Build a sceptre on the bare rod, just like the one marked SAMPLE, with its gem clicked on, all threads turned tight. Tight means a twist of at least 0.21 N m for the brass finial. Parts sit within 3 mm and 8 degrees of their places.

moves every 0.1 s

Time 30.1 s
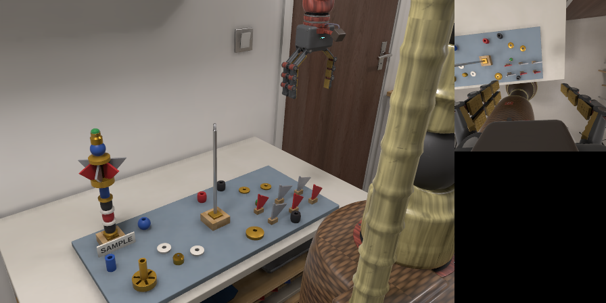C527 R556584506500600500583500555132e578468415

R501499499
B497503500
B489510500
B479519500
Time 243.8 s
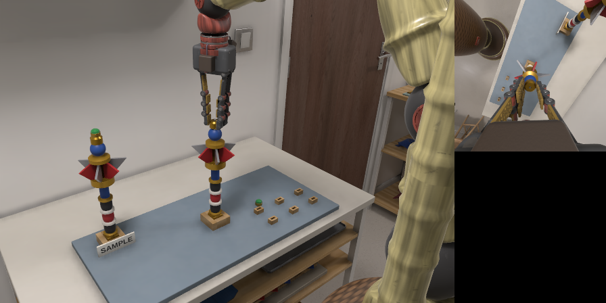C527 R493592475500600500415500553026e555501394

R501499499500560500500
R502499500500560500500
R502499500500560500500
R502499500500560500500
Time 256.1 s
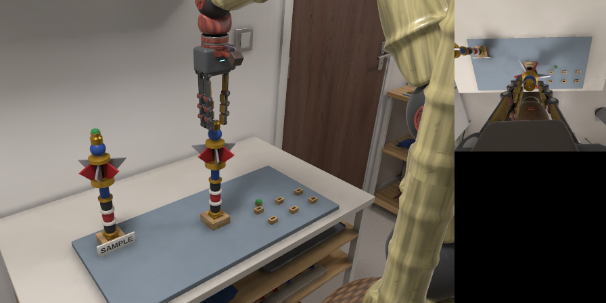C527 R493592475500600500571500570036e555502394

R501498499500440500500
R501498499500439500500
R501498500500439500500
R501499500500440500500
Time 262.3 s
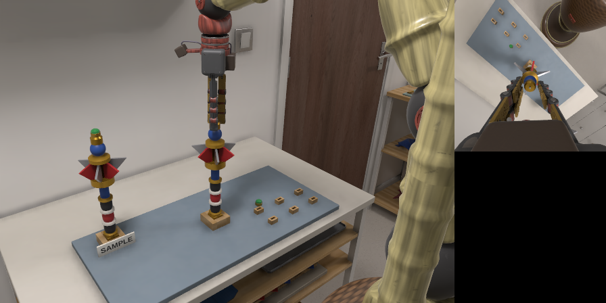C527 R493592475500600500499500400036e555502394

R502499500500440500500
R501499500500440500500
R501499500500440500500
R502498500500439500500
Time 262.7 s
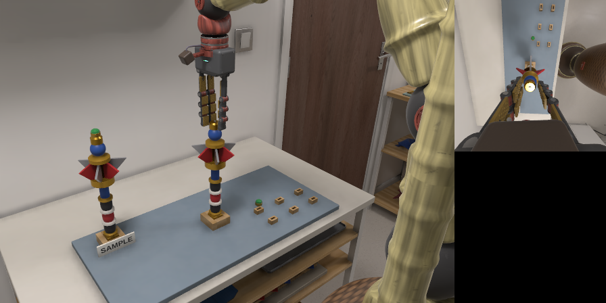C527 R493592475500600500575500434036e555502394

R502498500500439500500
R502498500500440500500
R501498500500440500500
R501498500500440500500
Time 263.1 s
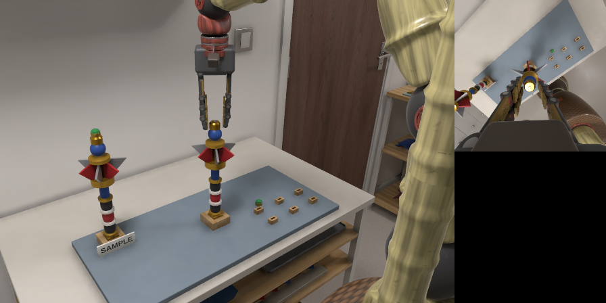C527 R493592475500600500599500514036e555502394

R501499500500440500500
R502499499500440500500
R502499499500440500500
R501498499500439500500
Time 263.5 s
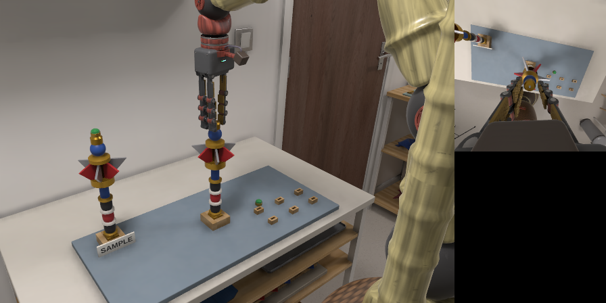C527 R493592475500600500555500584036e555502394

R501498500500439500500
R501498500500440500500
R501498500500440500500
R501498499500440500500
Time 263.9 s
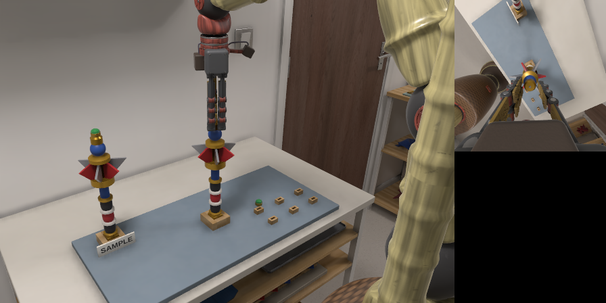C527 R493592475500600500472500596036e555502394

R502499499500440500500
R502499499500440500500
R502498500500440500500
R501498500500441500500
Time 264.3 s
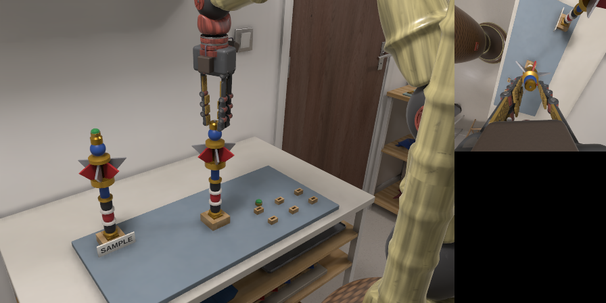C527 R493592475500600500410500543036e555502394

R501498499500459500500
R502499499500482500500
hold
hold
R501498500500500501464
